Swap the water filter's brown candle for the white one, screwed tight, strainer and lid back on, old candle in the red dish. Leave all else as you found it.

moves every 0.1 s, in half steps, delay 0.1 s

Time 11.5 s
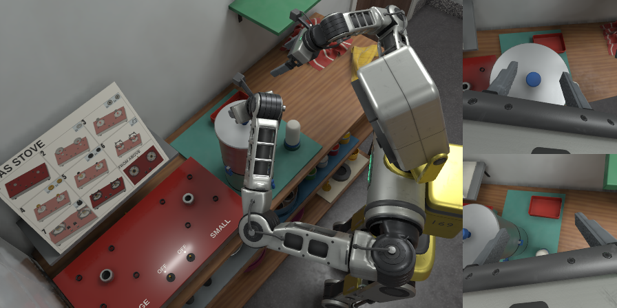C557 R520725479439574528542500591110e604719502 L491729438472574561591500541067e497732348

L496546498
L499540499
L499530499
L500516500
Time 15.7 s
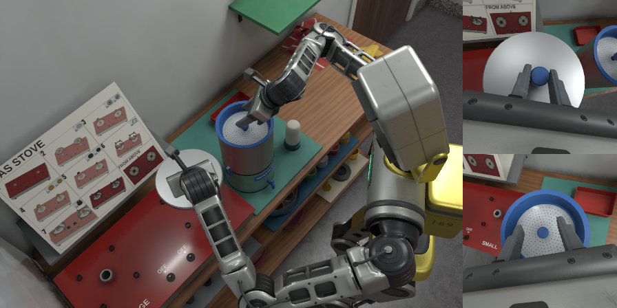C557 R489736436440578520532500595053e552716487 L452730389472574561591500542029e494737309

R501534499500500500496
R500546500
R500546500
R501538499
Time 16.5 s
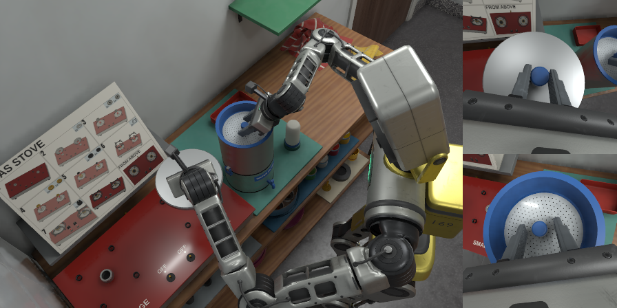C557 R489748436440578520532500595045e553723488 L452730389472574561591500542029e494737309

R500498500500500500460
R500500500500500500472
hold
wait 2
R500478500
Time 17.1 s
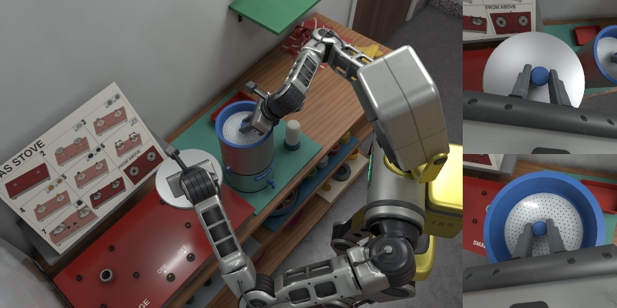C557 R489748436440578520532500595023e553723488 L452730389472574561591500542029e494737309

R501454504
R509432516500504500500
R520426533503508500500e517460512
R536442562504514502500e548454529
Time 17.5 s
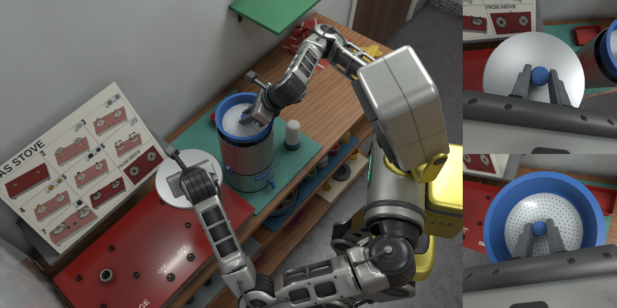C557 R491738438441578521533500594023e553719488 L452730389472574561591500542029e494737309

R549466585504520502500e573468541
R557480597503524503500e585488541
R557486597503524503500
R553504595504524502500
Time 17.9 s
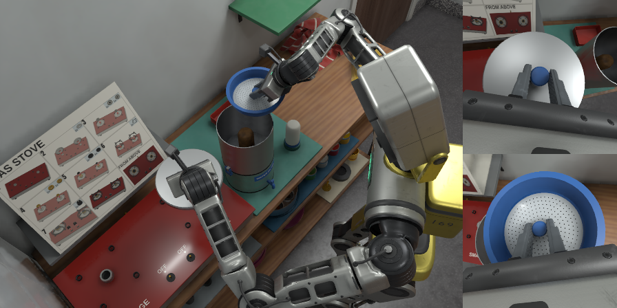C557 R501731456443576532547499588023e567712496 L452730389472574561591500542029e494737309

R552522594504524502500 L501500499
R549540591501522501500
R543552585499522501500
R539564581499520499500
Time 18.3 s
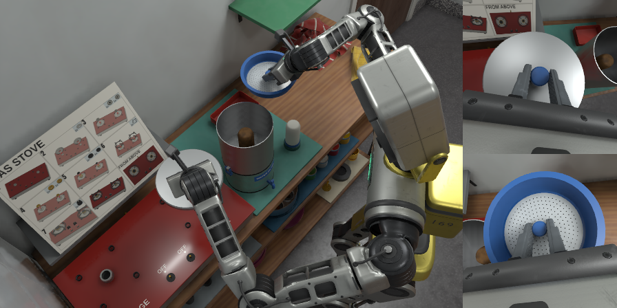C557 R511736476448575542561498579023e586716501 L452730389472574561591500542029e494737309

R537572575499520499500
R534576569497520500500
R531580566497518500500
R530584565499518499500
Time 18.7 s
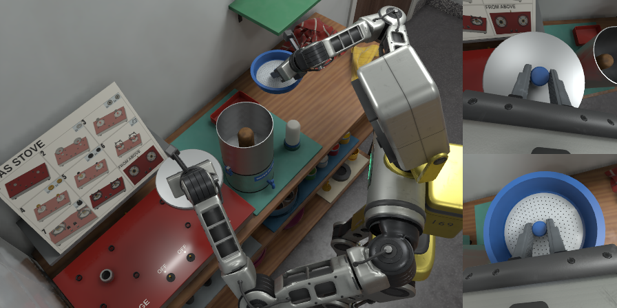C557 R519752492455576547572499569023e604719502 L452730389472574561591500542029e494737309

R527586562499516499500
R526586558497516500500
R526588558497516500500
R526588558497518500500
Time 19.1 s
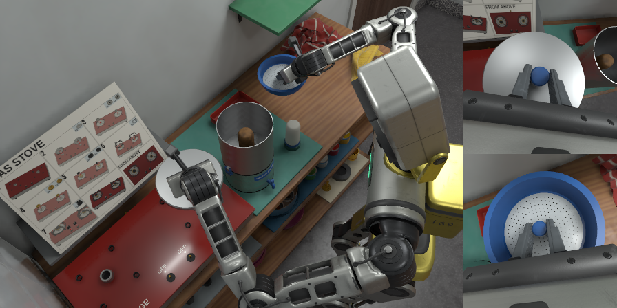C557 R524770505462577551580500560023e613719500 L452730389472574561591500542029e494737309

R526588558499518499500
R526588558500516500500
R526588558500516500500
R526588558500516500500
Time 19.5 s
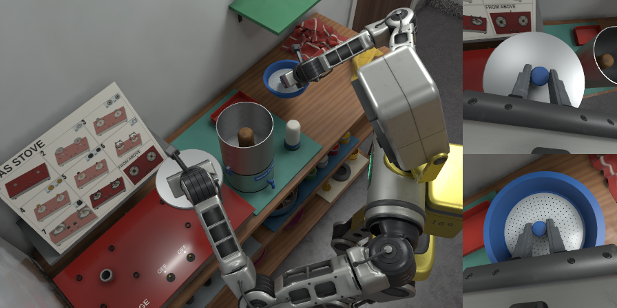C557 R530790518469577555587500550023e613721500 L452730389472574561591500542029e494737309

R525586553500516500500
R518576540500512500500
R512564525500508500500
R505550512
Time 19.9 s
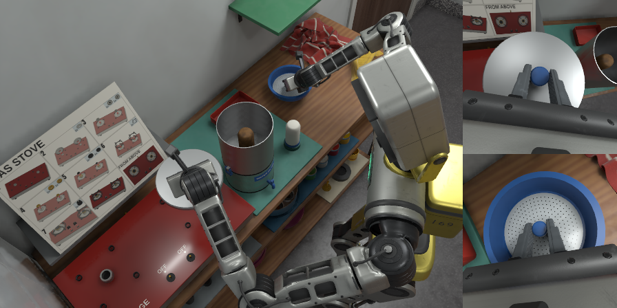C557 R534807528474578558591500541023e609724501 L452730389472574561591500542029e494737309

R501538501
R499522499
hold
R501500499
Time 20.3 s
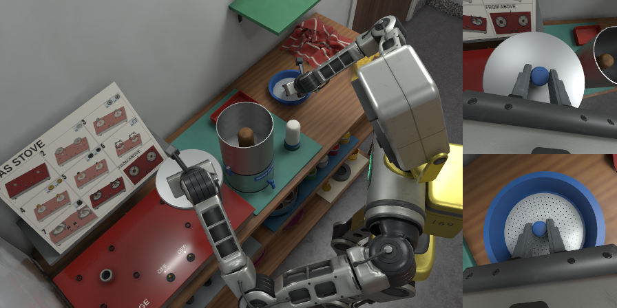C557 R535814529475577558592500540023e606728501 L452730389472574561591500542029e494737309

hold
R500500500497500500523
hold
R500500500500500500500
R500500500
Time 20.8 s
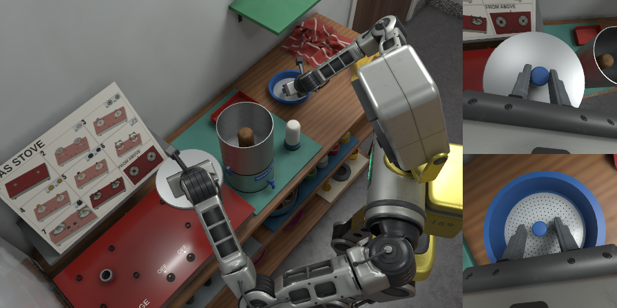C557 R535814529475578557592500540046e606728501 L452730389472574561591500542029e494737309

R500496500
R500478500
R499454496
R492430483497502503500
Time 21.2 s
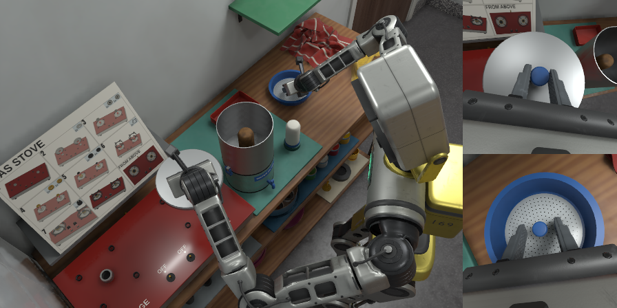C557 R535812529475578558592500540046e607727501 L452730389472574561591500542029e494737309

R486416467494506503503
R476414448489510502500
R470420432484512504500
R469424425486512505500
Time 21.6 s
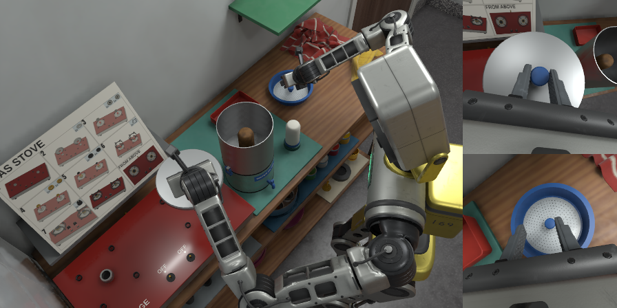C557 R532796522476580555593503536049e611723501 L452730389472574561591500542029e494737309

R469426425486512505500
R469426425484512504500
R469426425484514504504e453498508
R469426425486514502500
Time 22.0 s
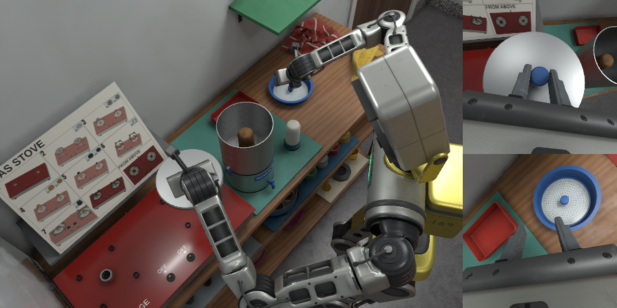C557 R525780506477585548596510527049e606723502 L452730389472574561591500542029e494737309

R467424427486514502500
R467426427486514502500
R467426427484514504503
R468428424484514504500
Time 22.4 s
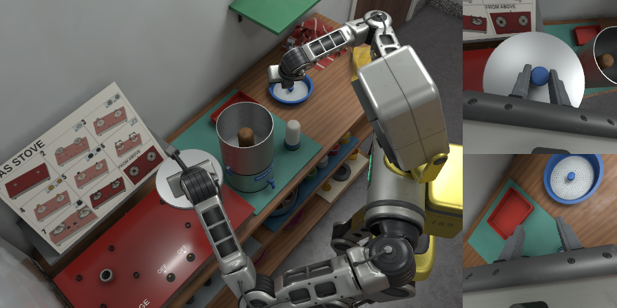C557 R519763490480589541598514516053e592722502 L452730389472574561591500542029e494737309

R466428422484514501503e416478485 Le500500500
R465430421483512499500e417458478
R463432419483512499500e425442475
R462436418483514499500e428430466
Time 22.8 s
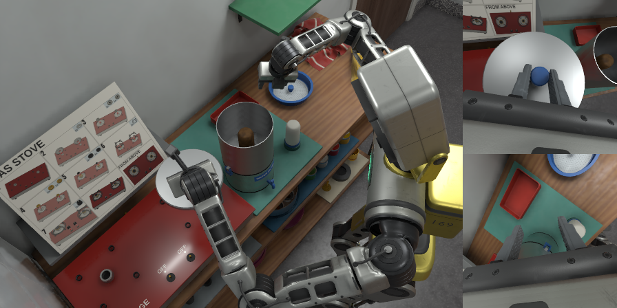C557 R512748473483593532599517504059e575717499 L452730389472574561591500542029e494737309

R459442415483514497507e438422462
R455452411480512494500e440422452
R451468409476510492506e443432447
R447498413474506489500e447452448
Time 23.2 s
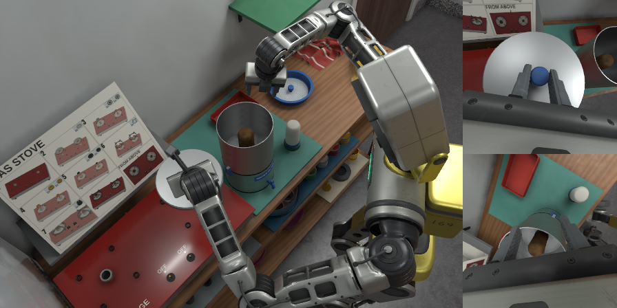C557 R503736455488597521599514492066e561701491 L452730389472574561591500542029e494737309

R446528422474502486504e444484454
R456536440478498488500e450508464
R470532459483498491500
R484516480
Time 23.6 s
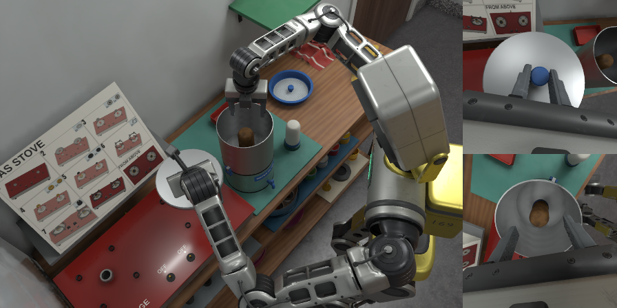C557 R493738438498600504599502488076e549696481 L452730389472574561591500542029e494737309

R496504493
hold
hold
hold
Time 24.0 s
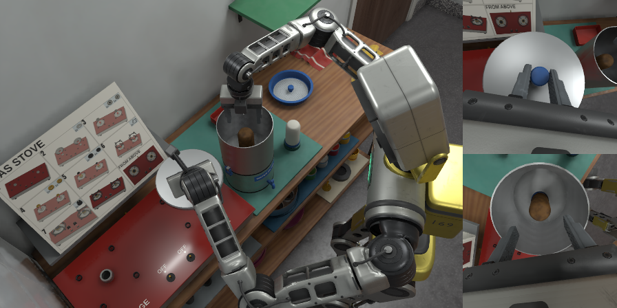C557 R491740436500600500599500489076e547697479 L452730389472574561591500542029e494737309

hold
R500516500499500499497
R500534500499500499495
R499556501
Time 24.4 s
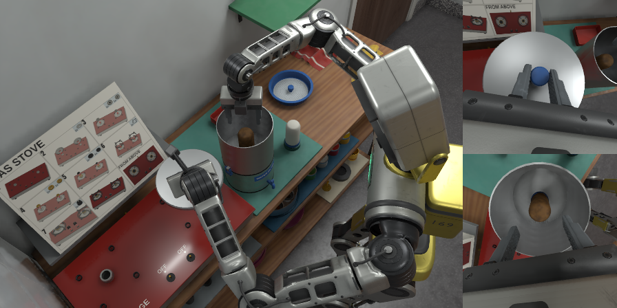C557 R491743436500600500599500489070e547698479 L452730389472574561591500542029e494737309

R501570501500500500497
R501576501
R500572500
R500558500
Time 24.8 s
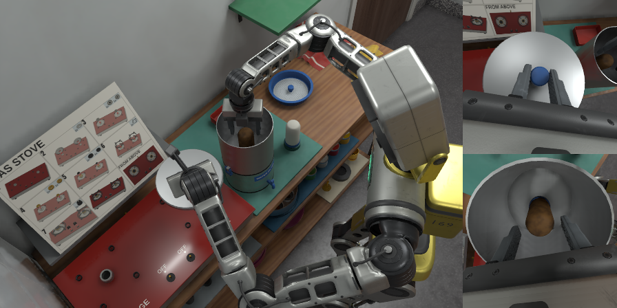C557 R491757436500600500599499489068e547704481 L452730389472574561591500542029e494737309

R500540500
R500520500
hold
hold
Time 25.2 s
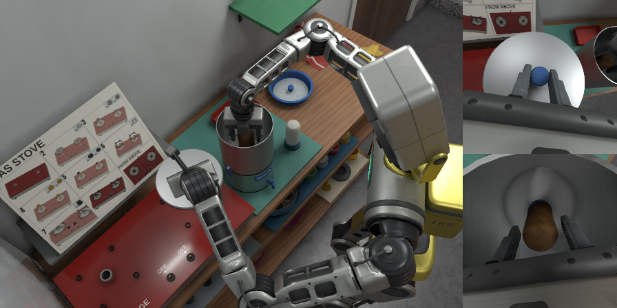C557 R491765436500600500599500489068e546708482 L452730389472574561591500542029e494737309

R500498500500500500460
R500498500500500500460
R500498500500500500460
R500500500500500500490
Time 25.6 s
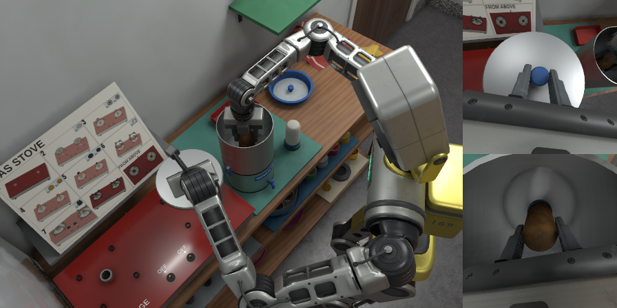C557 R491764436500600500599500489050e546708482 L452730389472574561591500542029e494737309

R500500500500500500490
R500500500500500500490
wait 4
R500498500500454500500
R500498500500408500500
R500498500500386500500
R500498500500384500500
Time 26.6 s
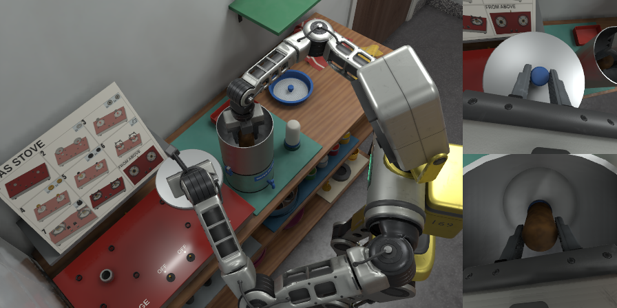C557 R491764436500600500595500530050e546709482 L452730389472574561591500542029e494737309

R500498500500386500500e500500500
R500498500500386500500
R500498500500386500500
R500498500500386500500
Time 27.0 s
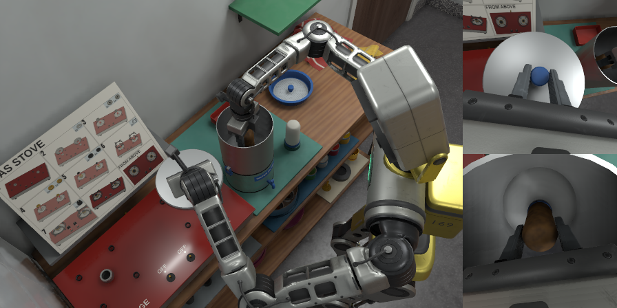C557 R491764436500600500541500591050e546710482 L452730389472574561591500542029e494737309

R501498501500386500500
R501498501500386500500
R501498501500386500500
R500498500500386500500e500500500
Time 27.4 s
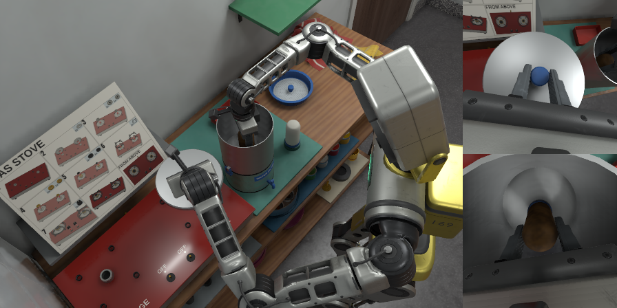C557 R491764436500600500460500592050e546711482 L452730389472574561591500542029e494737309

R500498500500386500500
R500498500500386500500
R500498500500386500500
R500498500500386500500
